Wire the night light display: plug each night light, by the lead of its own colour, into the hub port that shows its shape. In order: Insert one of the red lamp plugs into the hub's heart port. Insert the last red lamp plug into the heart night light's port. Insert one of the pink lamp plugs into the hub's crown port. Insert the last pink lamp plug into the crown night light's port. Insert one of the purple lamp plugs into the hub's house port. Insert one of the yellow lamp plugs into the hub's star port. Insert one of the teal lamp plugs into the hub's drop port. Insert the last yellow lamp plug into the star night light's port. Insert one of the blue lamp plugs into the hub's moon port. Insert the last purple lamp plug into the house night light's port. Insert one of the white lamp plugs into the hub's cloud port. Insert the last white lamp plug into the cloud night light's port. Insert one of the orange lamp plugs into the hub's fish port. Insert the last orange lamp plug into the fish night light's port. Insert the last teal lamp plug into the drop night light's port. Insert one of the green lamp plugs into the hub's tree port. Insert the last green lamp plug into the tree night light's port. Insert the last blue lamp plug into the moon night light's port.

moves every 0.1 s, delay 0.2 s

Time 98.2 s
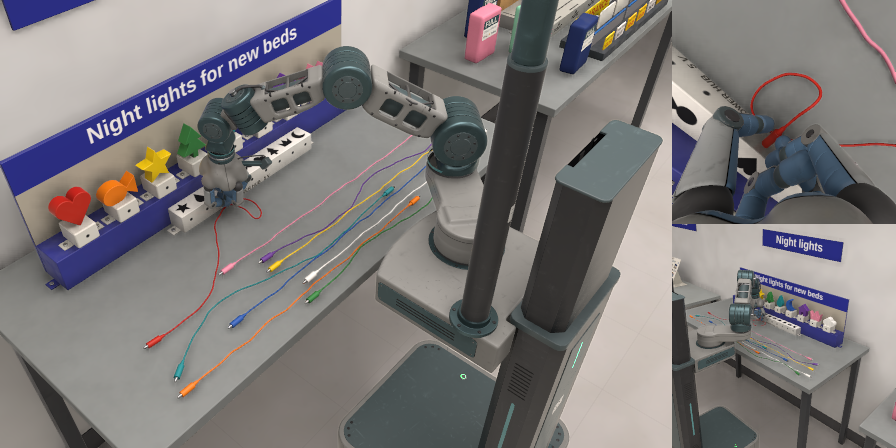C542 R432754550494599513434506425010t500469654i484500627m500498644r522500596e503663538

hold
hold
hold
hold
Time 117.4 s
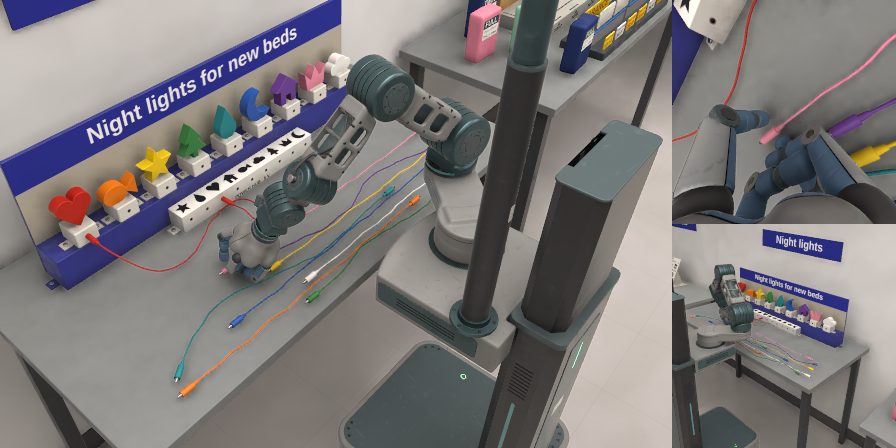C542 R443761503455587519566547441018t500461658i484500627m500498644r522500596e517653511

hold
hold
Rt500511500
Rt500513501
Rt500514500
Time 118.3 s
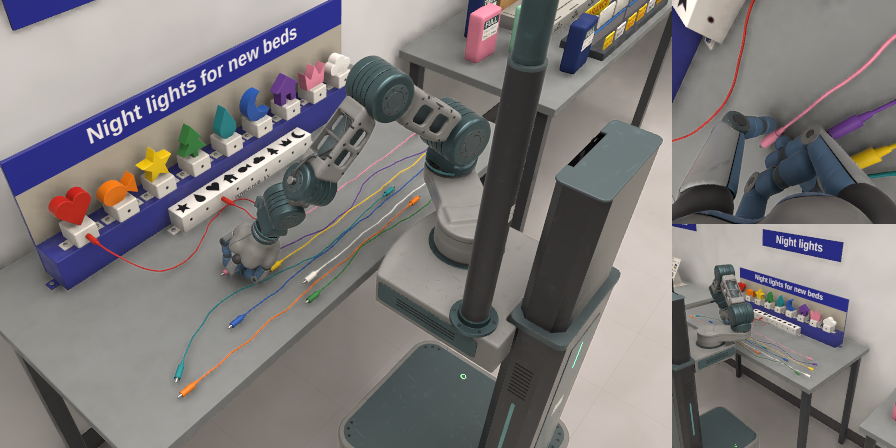C542 R443761503454587519565547441005t500474659i484500627m500498644r522500596e517653511

R501501500t500517495
Rt500518493
Rt500519491
Rt500518490
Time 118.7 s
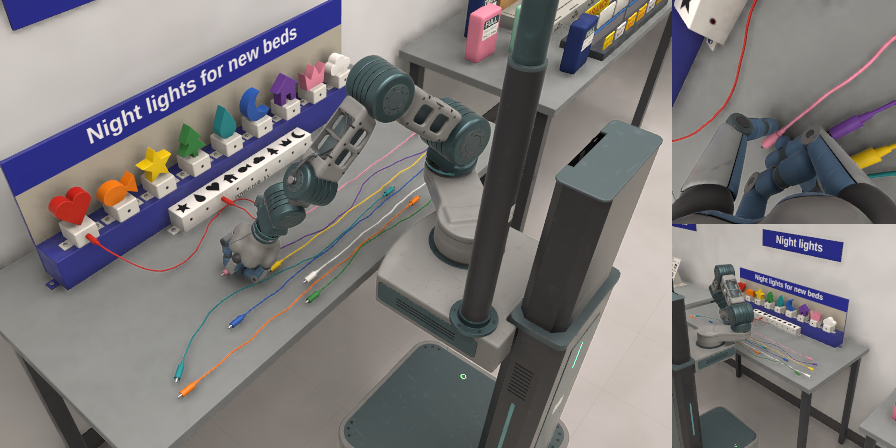C542 R442761503454587519565548441003t500477659i484500627m500499644r522500596e517653511

Rt500516490
R501502499t500514491
R501497500t500514491
R500489500499501499500
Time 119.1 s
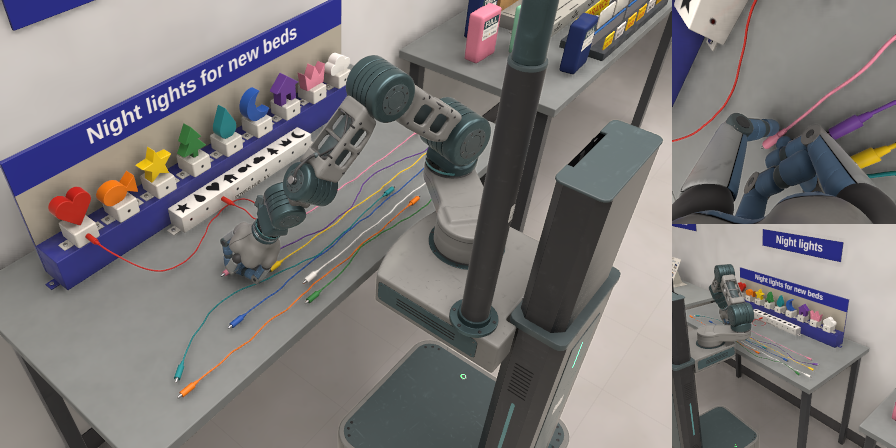C542 R443761503454587519565548441003t500478657i484500628m500500645r522500596e517653511

R500477501499505499500
R501470502499510498500
R505471512498514497500
R511477523497517497500
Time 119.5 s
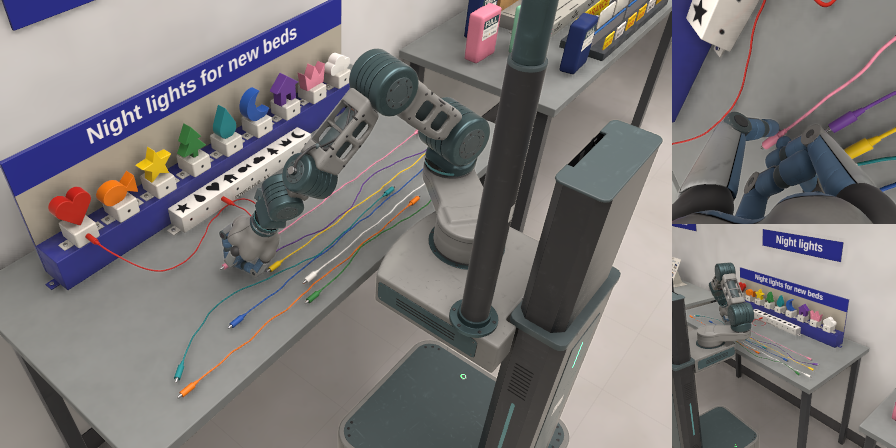C542 R443754503456588520563546437003t500478656i484500628m500500645r522500596e519651512

R515485532497518497500
R517491535497518497500
R517494536497518498500e513496515
R518494537496518498500
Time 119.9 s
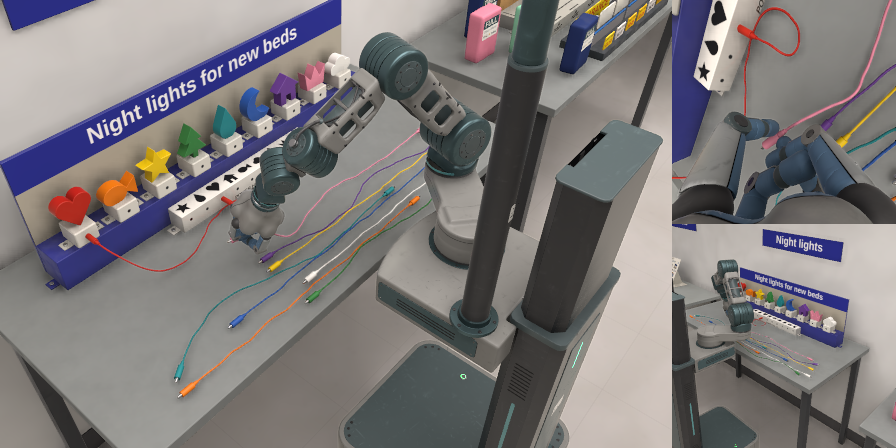C542 R448746514465590526547541422003t500478656i484500628m500500645r522500596e523645516

R518494537496518498500
R517494538497519498500
R518495538497519499500
R518494538496518499500
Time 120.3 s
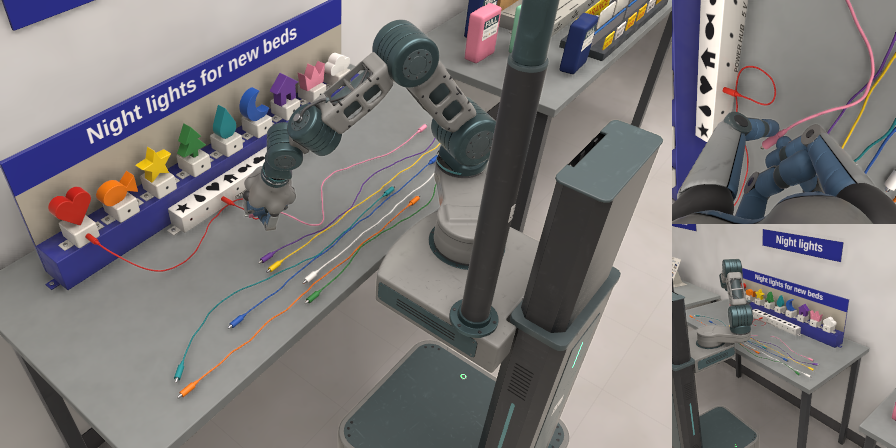C542 R457743529475592529525535410003t500478656i484500628m500500645r522500596e529643523

R518496538496518499500
R517497538496518499500
R517499538496518500500
R518500539496518500500e511502515
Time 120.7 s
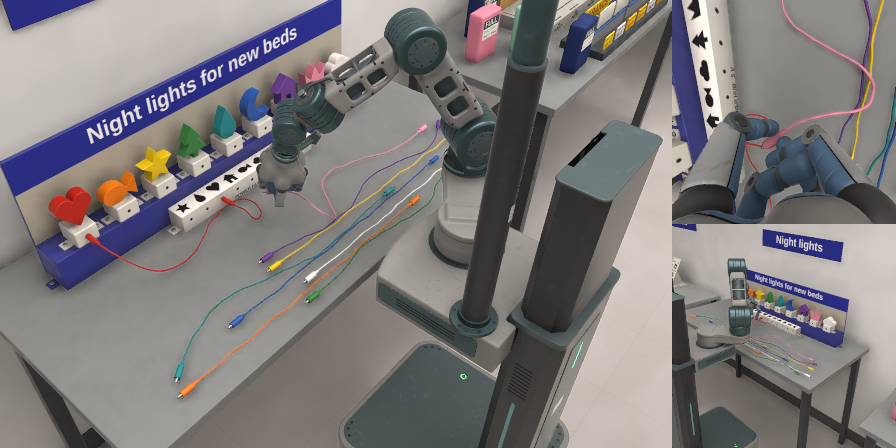C542 R465741546484594529499529404003t500478656i484500628m500500645r522500596e534640530

R518502539497518500500
R517505538497518501500
R517509538496518501500
R517511539496518502500
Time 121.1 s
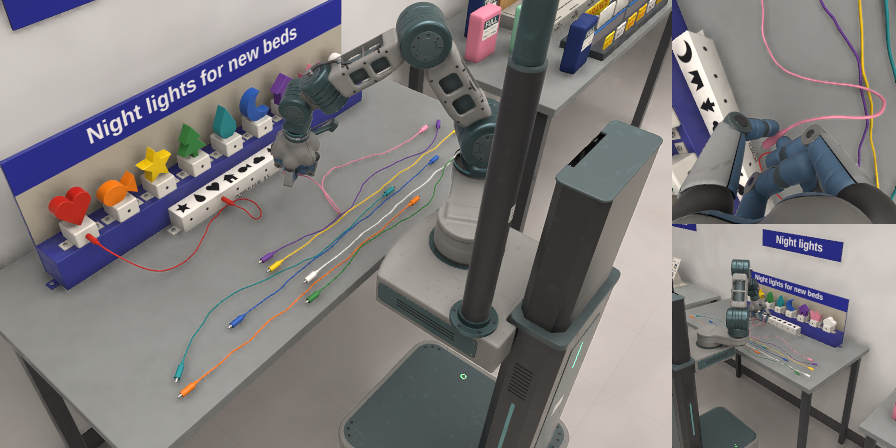C542 R473742562491596527473524407003t500478656i484500628m500500645r522500596e538641537

R514512539497518502500
R510514538497517502500
R504515536497516502500
R497514533497514502500
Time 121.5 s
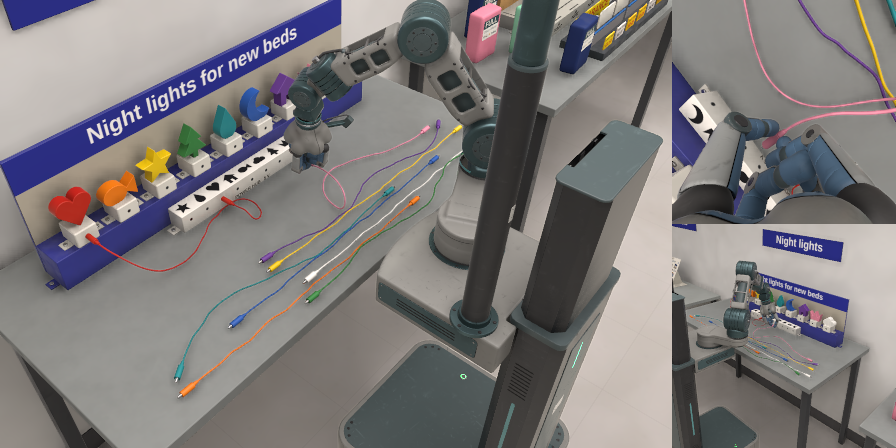C542 R481747578496597524448518416003t500478656i484500628m500500645r522500596e540642544

R490512526498510502500
R487511519500505501500e487515511
R489507511
R493503506
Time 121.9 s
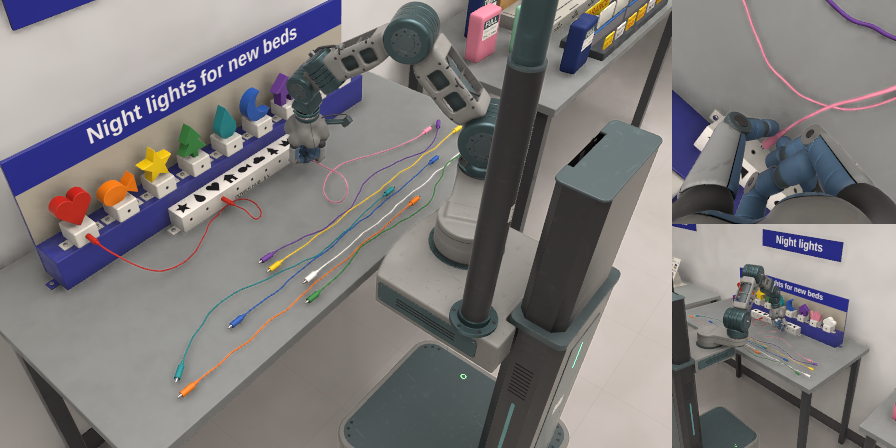C542 R479753591497598520433513427003t500478656i484500628m500500645r522500596e535647553

R496501503
hold
hold
hold
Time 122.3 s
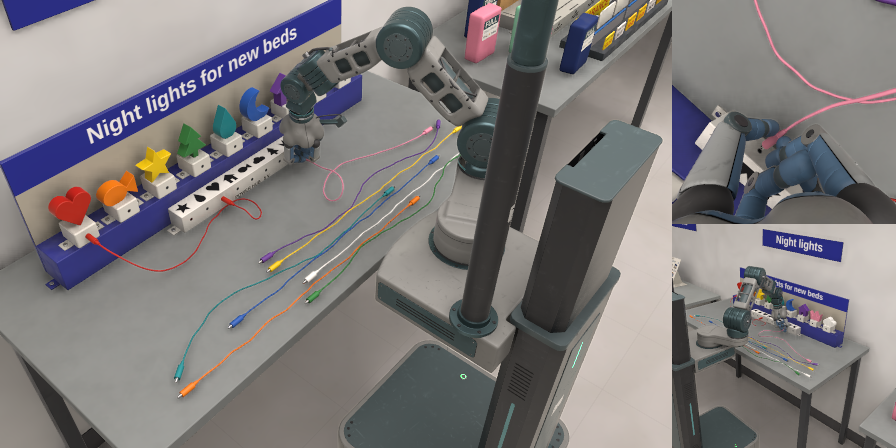C542 R476754594497598521433514427003t500478656i484500628m500500645r522500596e532651555

hold
hold
R500500500
hold
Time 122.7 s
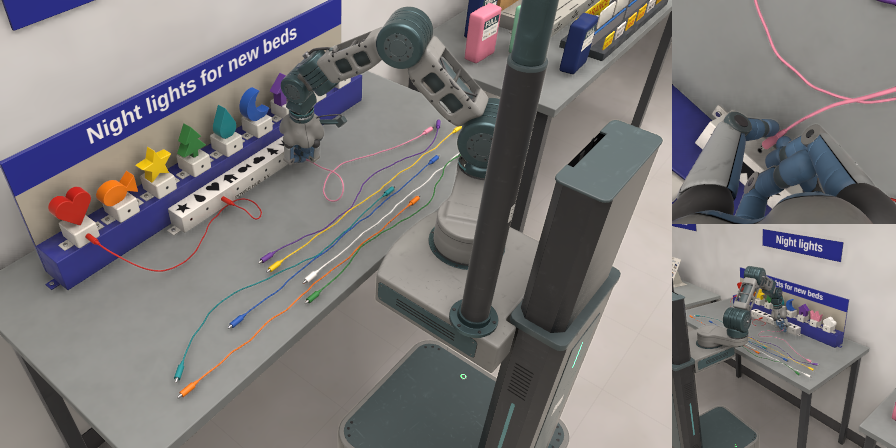C542 R476754594497598521433514427003t500478656i484500628m500500645r522500596e532651555

hold
hold
R499501501499498499500
R497501501499496499500
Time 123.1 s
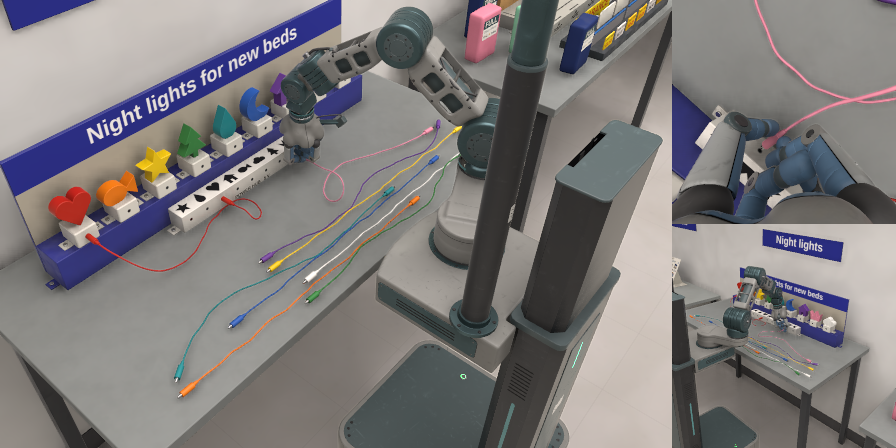C542 R476754594497598521433514427003t500478656i484500628m500500645r522500596e532651555

R496501502
R496500503500498500500
R497500503
R497500503
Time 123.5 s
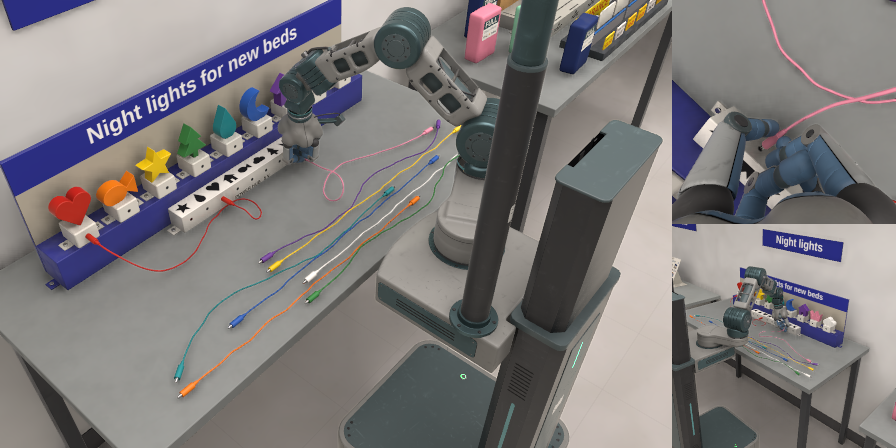C542 R475754595497598520436514424003t500478656i484500628m500500645r522500596e531651555

R497500503
R497500503
hold
R498499501
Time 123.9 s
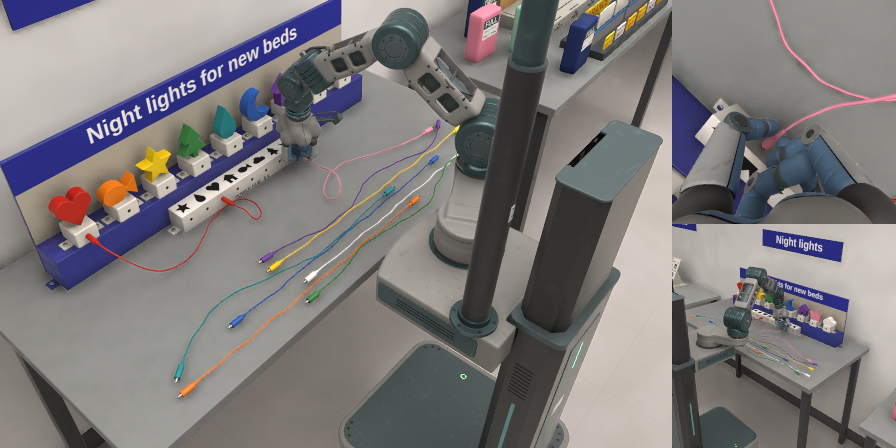C542 R474755596497598520437514424003t500478656i484500628m500500645r522500596e530652556

hold
hold
hold
hold
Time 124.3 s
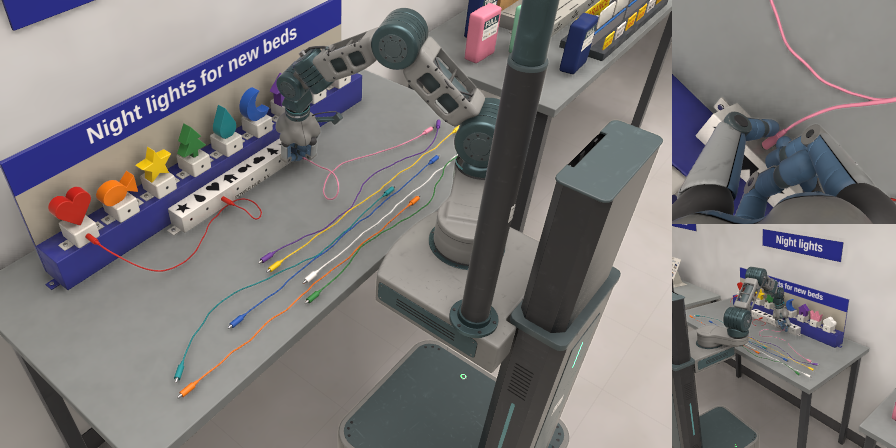C542 R474755596497598520437514424003t500478656i484500628m500500645r522500596e530652556

R497499502
hold
R496499503
R496499503
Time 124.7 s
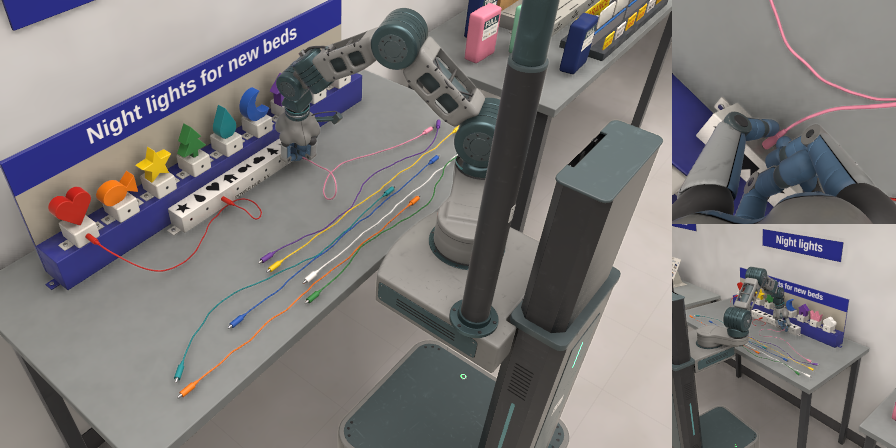C542 R474754596497598520437514424003t500478656i484500628m500500645r522500596e530652556

R496500503
hold
hold
hold
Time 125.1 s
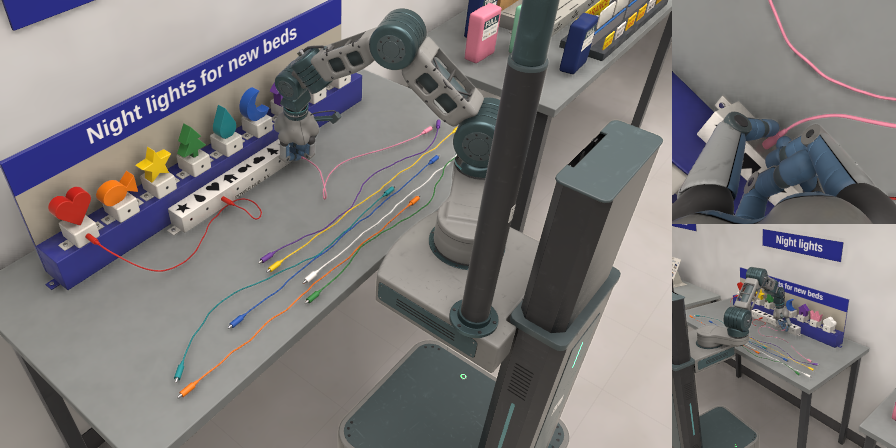C542 R473755597498598520437514424003t500478656i484500628m500500645r522500596e529652557

R498499501
R499499499
hold
hold
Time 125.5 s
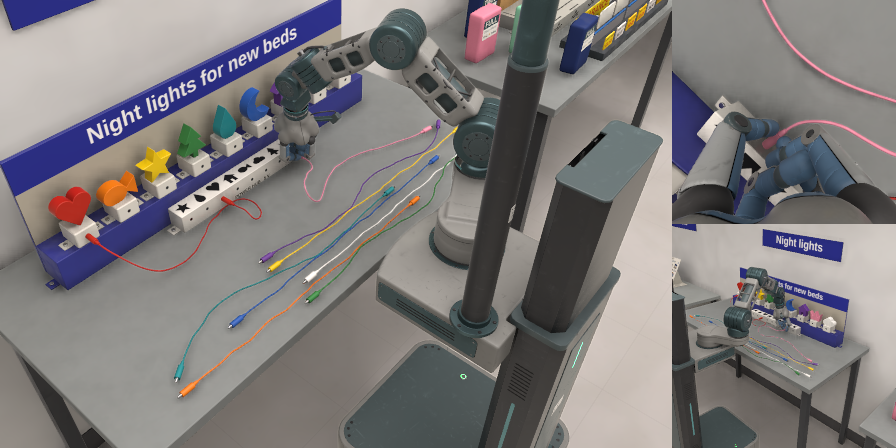C542 R473755597497598520436514424003t500478656i484500628m500500645r522500596e529652557

hold
hold
Rt500488499m500489491
Rt500491497
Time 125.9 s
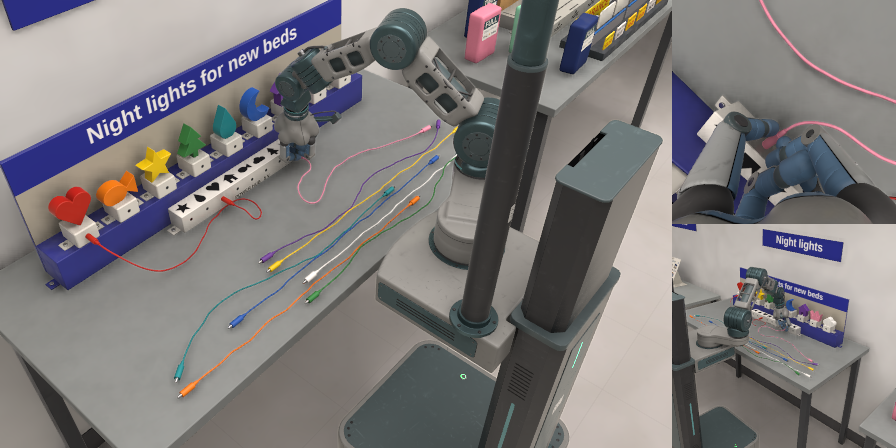C542 R473754597497598520436514424003t500478656i484500628m500500645r522500596e529652557

Rt500491496m500489491
R501500500t500487500
Rt500491503
Rt500494504
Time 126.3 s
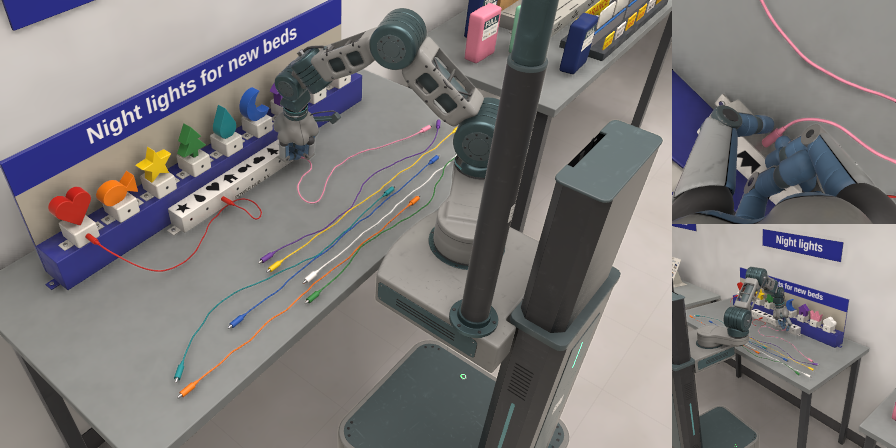C542 R473754596497598520437514424010t500469653i484500627m500498644r522500596e529652556

hold
hold
hold
hold
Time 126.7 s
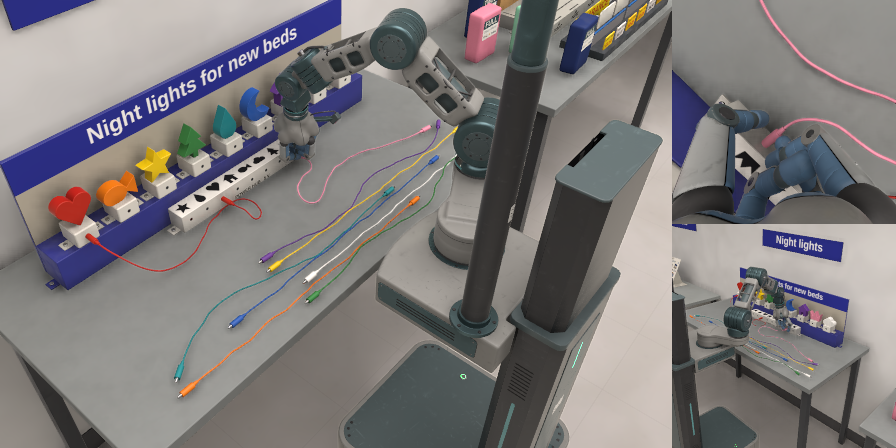C542 R473754596497598520437514424018t500461657i484500627m500498644r522500596e529652556

R501495497
R503489495500501500500
R510485496501505500500
R518484499502509499500
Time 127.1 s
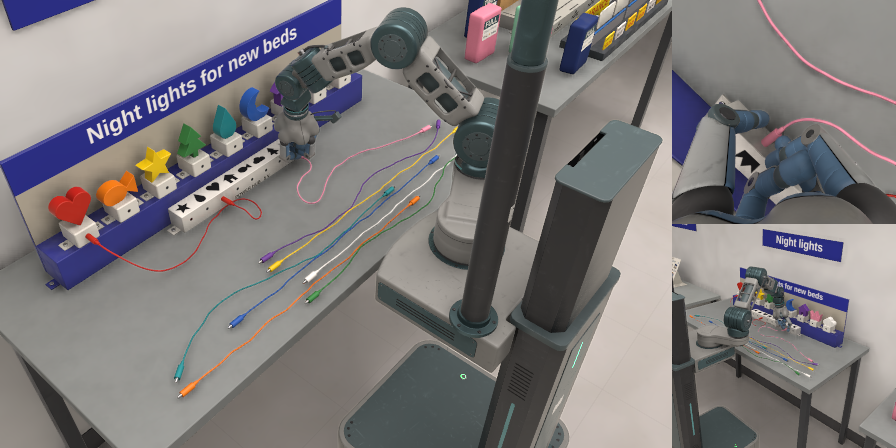C542 R473753596497598520436514424018t500461657i484500627m500498644r522500596e530652556

R523488505503514499500
R525493510504517499500
R526497514504518498500
R526499515504519498500
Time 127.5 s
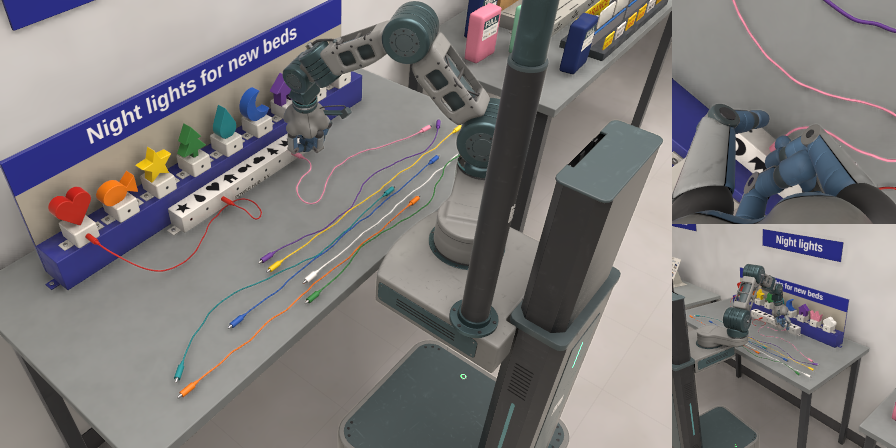C542 R481747596501597524425517436018t500461657i484500627m500498644r522500596e534647553

R525500515504519498500
R525501516504518497500
R525502516503518497500e502506505
R525502516503518497500
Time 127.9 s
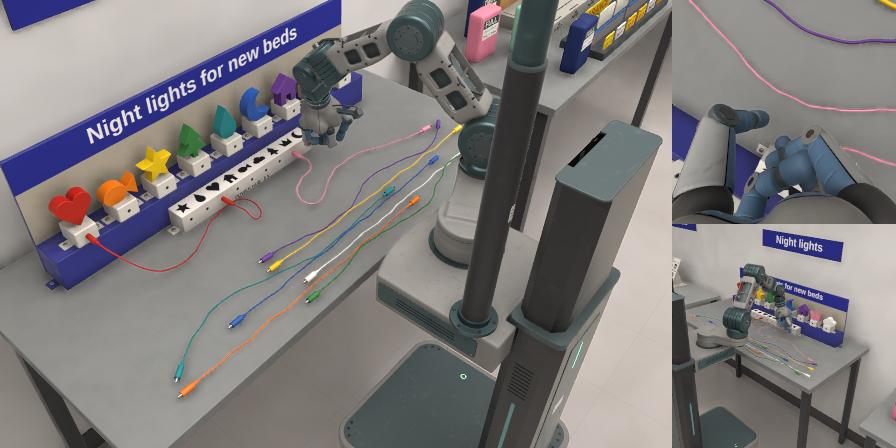C542 R493747602511595528411522460018t500461657i484500627m500498644r522500596e537646554

R526502516503518497500
R524502517503518497500
R525502517503518496500
R526501517503518496500
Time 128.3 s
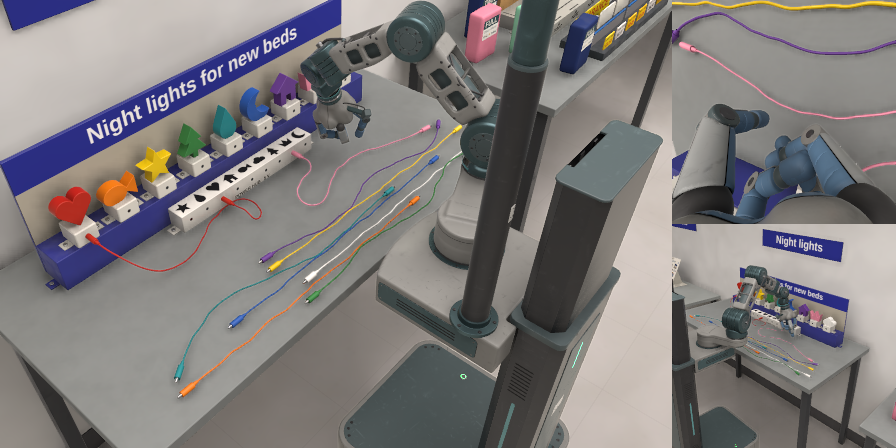C542 R504747609523594527405527486018t500461657i484500627m500498644r522500596e537648557

R525501517503518496500
R526502517502518496500
R526502517502518496500
R526502517501518496500
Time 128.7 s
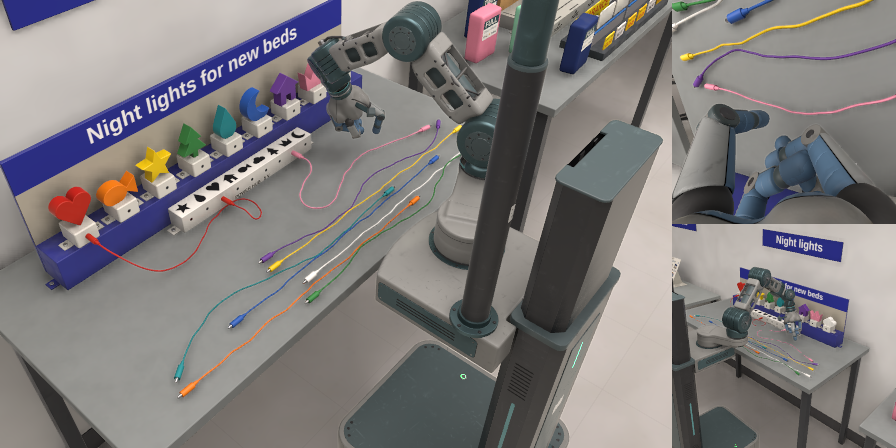C542 R516748616535591523406532513018t500461657i484500627m500498644r522500596e536651561

R526502517501518495500
R526502517501518495500
R526501517501518496500
R527501517501517496500
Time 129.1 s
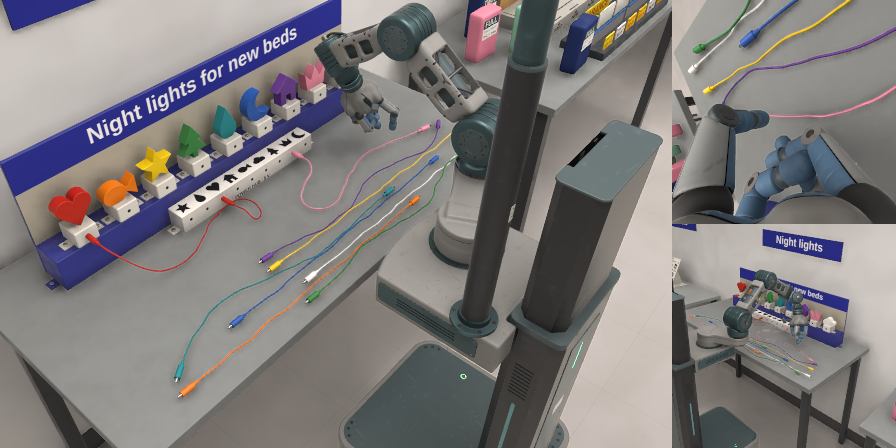C542 R528749623545588513416538538018t500461657i484500627m500498644r522500596e534655569

R527502518500517495500
R527502518499517495500
R525502517499516496500
R523502514500515496500
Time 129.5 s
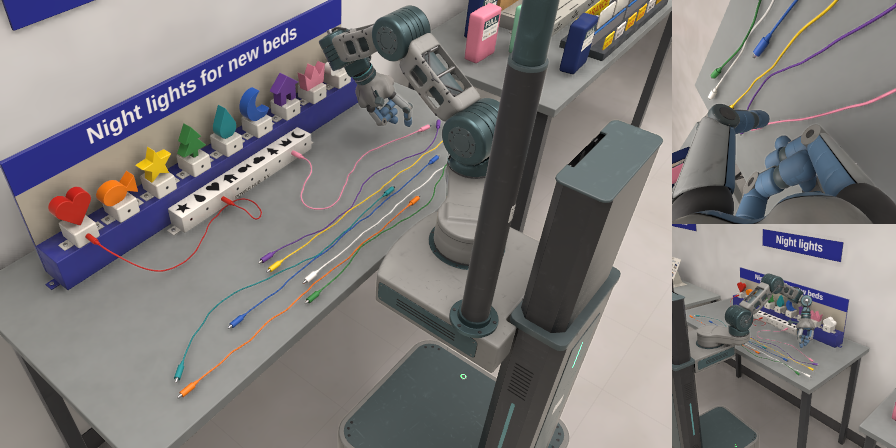C542 R540749630552585500431542559018t500461657i484500627m500498644r522500596e533660578

R519501511500512496500
R515501509500509497500
R511501506500506498500
R507500504500504499500
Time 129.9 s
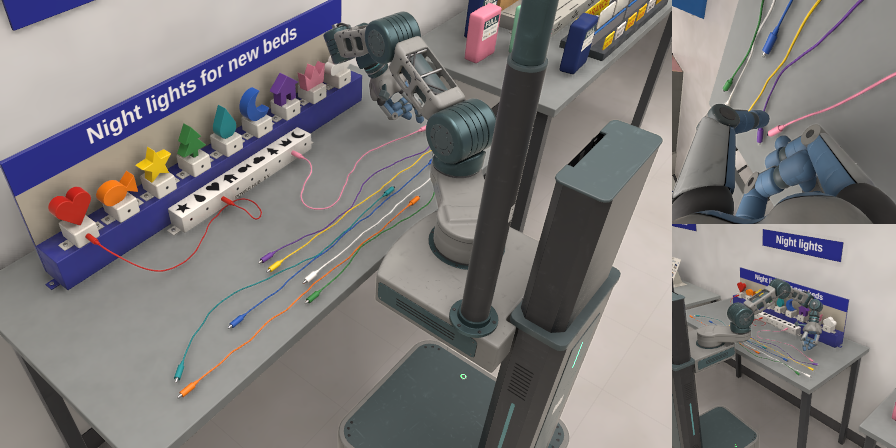C542 R549750635555583487447546571018t500461657i484500627m500498644r522500596e529667588

R503500502
hold
R501500500
hold
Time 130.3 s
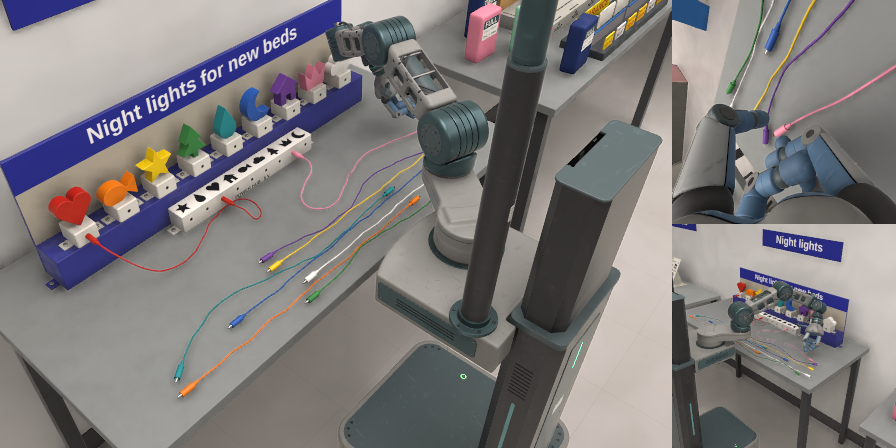C542 R552750637555582484451547573018t500461657i484500627m500498644r522500596e528671592

hold
R501503502
R503507504
R506514506500499499500
R507519507
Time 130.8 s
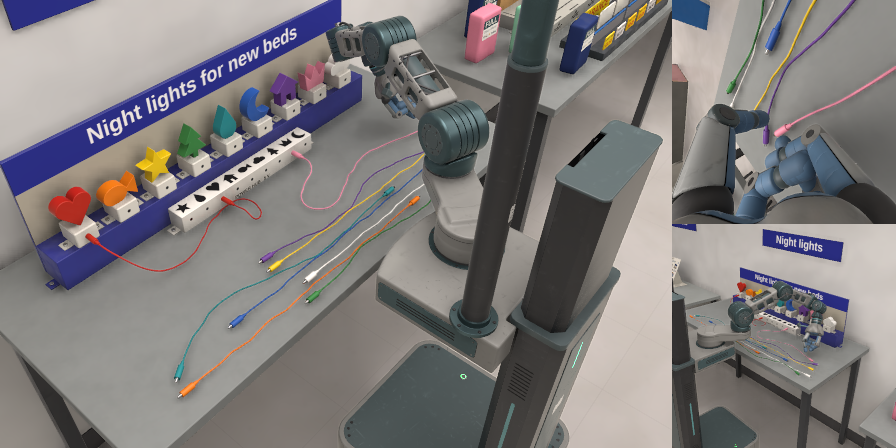C542 R552750637555582485451547573018t500461657i484500627m500498644r522500596e528672592

R505520506500499500500
R503517504
R502512502
R500507501
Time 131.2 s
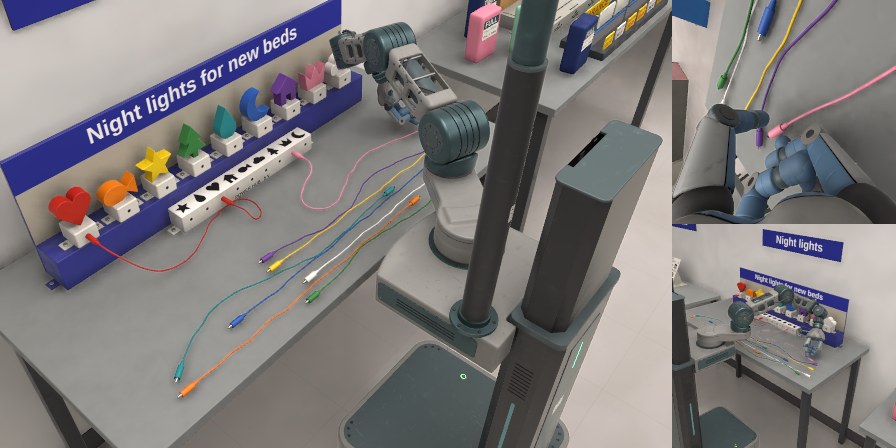C542 R555758639556581485450548573018t500461657i484500627m500498644r522500596e529676594

hold
R500500500
hold
R500500500
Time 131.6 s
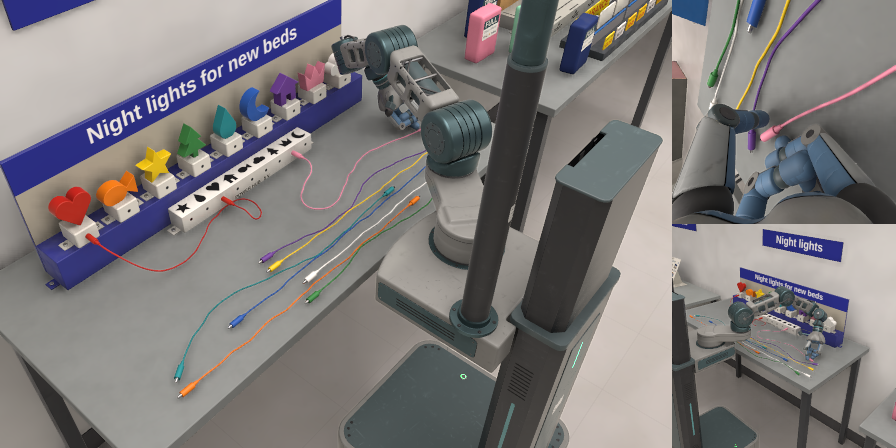C542 R555761640556582485450547573018t500461657i484500627m500498644r522500596e529678595

Rt500509501
Rt500512502
Rt500513501
Rt500511499
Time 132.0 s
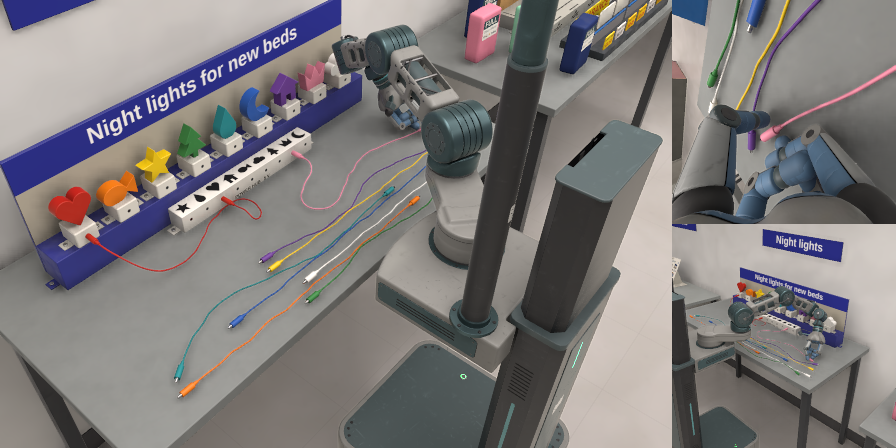C542 R555761640556582485450547573014t500465658i484500627m500498644r522500596e530678595

Rt500508498
Rt500509498
Rt500511497
Rt500514496
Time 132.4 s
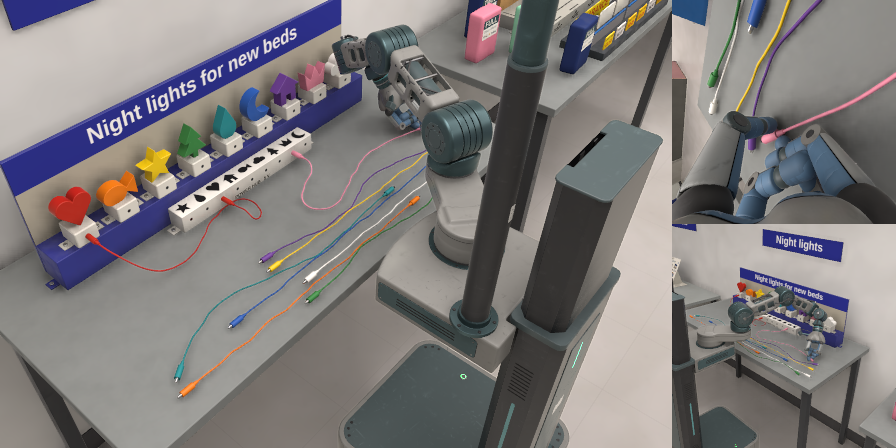C542 R555761640556582485450547573004t500474658i484500627m500498644r522500596e530678595

Rt500516494
Rt500517492
Rt500518490
hold
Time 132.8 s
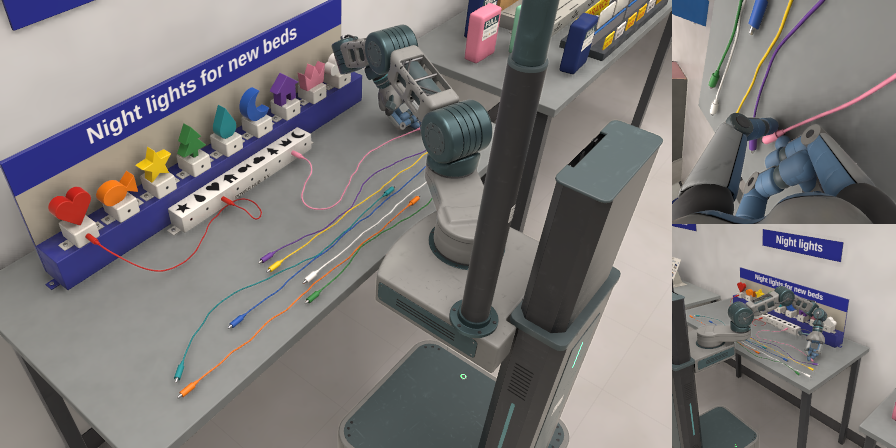C542 R555761639556581485450548572003t500476659i484500627m500499644r522500596e529678595

Rt500516490
Rt500516490
R499499501
R500494500t500516492
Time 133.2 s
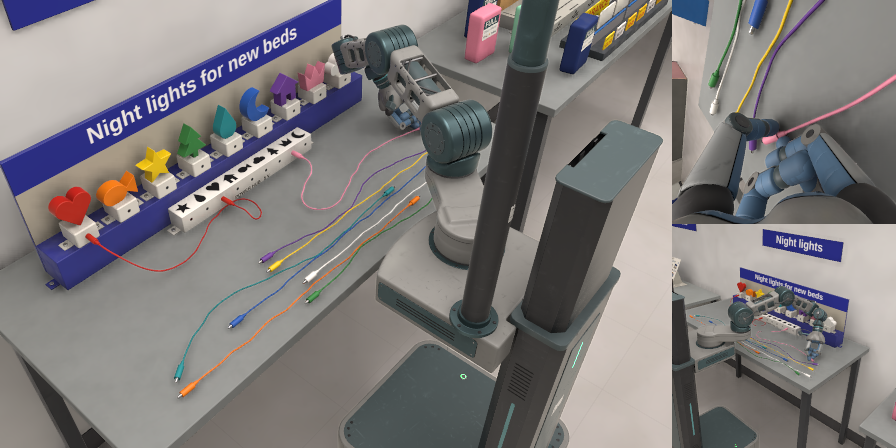C542 R555761640556582485450548572003t500478657i484500628m500500645r522500596e529678595

R499487500501497500500
R496482499501492501500
R492480496502488501500
R489481495502484502500
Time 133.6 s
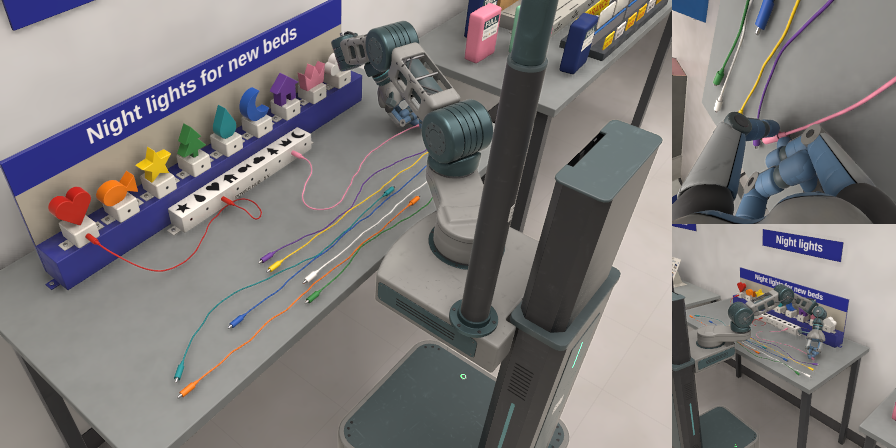C542 R555757640556582488447547571003t500479656i484500628m500501645r522500596e530675594

R485483494502482502500
R483485493502482503500
R481487493502482503500
R482488493502482503500
